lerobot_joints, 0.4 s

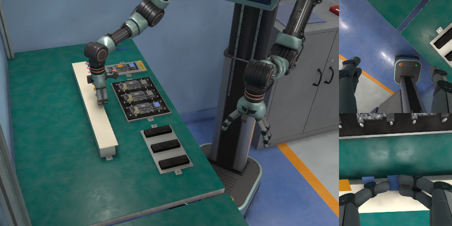R joints 10 26 70 27 -82 -59, 451 -439 41, -1 1 -100, 64 77 1, 15, tips 0 -19 129, 12 13 131, -12 13 131. L joints 21 -4 93 -4 -114 90, 514 216 202, 0 0 -100, 0 -100 0, 126, tips 0 75 145, 12 -74 147, -12 -74 147. Torso joints 904. Base. Camera 1459 433 1004, -70 -37 -61, -49 87 4
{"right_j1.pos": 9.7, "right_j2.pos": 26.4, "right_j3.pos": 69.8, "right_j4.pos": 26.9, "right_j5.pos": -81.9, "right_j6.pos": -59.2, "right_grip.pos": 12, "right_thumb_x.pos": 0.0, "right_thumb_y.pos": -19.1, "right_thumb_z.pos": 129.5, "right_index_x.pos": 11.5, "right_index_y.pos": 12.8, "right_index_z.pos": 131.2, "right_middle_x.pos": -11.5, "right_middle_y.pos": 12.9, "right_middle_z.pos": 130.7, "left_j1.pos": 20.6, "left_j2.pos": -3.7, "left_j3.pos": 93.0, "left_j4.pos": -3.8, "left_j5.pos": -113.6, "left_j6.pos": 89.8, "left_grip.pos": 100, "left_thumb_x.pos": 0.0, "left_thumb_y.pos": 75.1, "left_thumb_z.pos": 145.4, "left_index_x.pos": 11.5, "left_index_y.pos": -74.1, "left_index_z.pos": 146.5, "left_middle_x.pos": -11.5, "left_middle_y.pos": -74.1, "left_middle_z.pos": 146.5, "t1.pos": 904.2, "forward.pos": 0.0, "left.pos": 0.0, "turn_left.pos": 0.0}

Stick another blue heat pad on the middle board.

{"right_j1.pos": 4.6, "right_j2.pos": 27.8, "right_j3.pos": 78.3, "right_j4.pos": 28.7, "right_j5.pos": -84.0, "right_j6.pos": -47.4, "right_grip.pos": 0, "right_thumb_x.pos": 0.0, "right_thumb_y.pos": -15.4, "right_thumb_z.pos": 128.1, "right_index_x.pos": 11.5, "right_index_y.pos": 10.7, "right_index_z.pos": 130.2, "right_middle_x.pos": -11.5, "right_middle_y.pos": 10.9, "right_middle_z.pos": 129.7, "left_j1.pos": 20.5, "left_j2.pos": -3.7, "left_j3.pos": 93.3, "left_j4.pos": -3.8, "left_j5.pos": -113.7, "left_j6.pos": 89.8, "left_grip.pos": 100, "left_thumb_x.pos": 0.0, "left_thumb_y.pos": 75.2, "left_thumb_z.pos": 145.4, "left_index_x.pos": 11.5, "left_index_y.pos": -74.1, "left_index_z.pos": 146.5, "left_middle_x.pos": -11.5, "left_middle_y.pos": -74.1, "left_middle_z.pos": 146.5, "t1.pos": 904.1, "forward.pos": 0.0, "left.pos": -0.1, "turn_left.pos": 0.0}
